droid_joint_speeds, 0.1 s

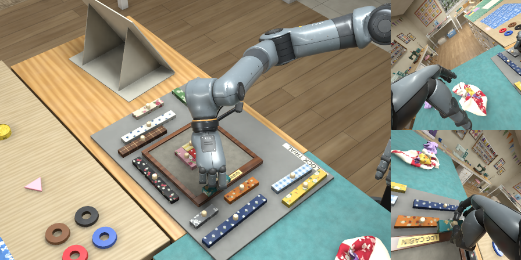R joints 26 62 -9 90 86 -71 -31, 620 -386 72, 6 5 -100, 74 67 8, 1, tips 16 32 107, 25 55 109, 6 45 64, -13 42 57. L joints 101 49 -62 99 -104 94 -110, 505 -30 287, 0 0 -100, -100 0 0, 96, tips 17 13 122, 29 -106 123, 6 -107 125, -18 -107 121. Torso joints 653. Camera 1352 81 1114, -58 -41 -70, -58 81 0

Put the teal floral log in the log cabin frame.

[-0.72, 0.29, 0.60, 0.21, 0.33, -0.04, -0.24, 1.00, 0.000, 0.000, 0.000, 0.000, 0.000, 0.000, 0.000, 0.000, 0.000, 0.000, 0.000, 0.000, 0.00, 0.00, 0.00, 0.00, 0.00, 0.00, 0.00, 0.00, 0.000, 0.000, 0.000, 0.000, 0.000, 0.000, 0.000, 0.000, 0.000, 0.000, 0.000, 0.000, -0.002]
